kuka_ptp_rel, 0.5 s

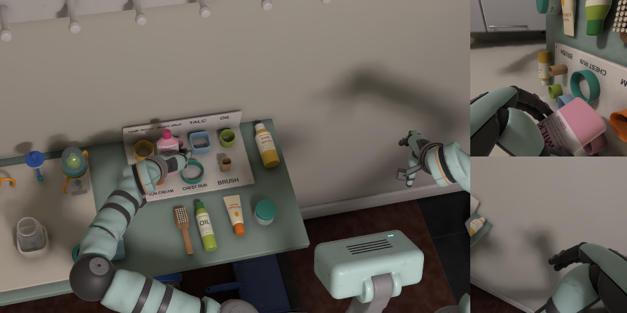R joints 143 73 -77 110 -118 115 -149, 464 -134 361, 0 0 -100, 100 0 0, 81, tips 13 -10 103, 18 89 104, 3 90 105. L joints 95 102 -93 105 -51 22 76, 595 378 95, 70 16 -70, -22 98 0, 48, tips 13 -7 105, 18 -67 105, 3 -68 105. Torso joints 138. Base. Camera -267 387 1682, 48 -10 -87, 0 -99 11

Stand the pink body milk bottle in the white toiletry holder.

R: PTP_REL {A1 0.04, A2 0.03, A3 0.02, A4 0.05, A5 0.01, A6 0.04, A7 0.02}
L: PTP_REL {A1 -26.89, A2 -8.07, A3 27.13, A4 -3.92, A5 17.28, A6 -17.95, A7 -24.42}
L: GRIP(33.4)
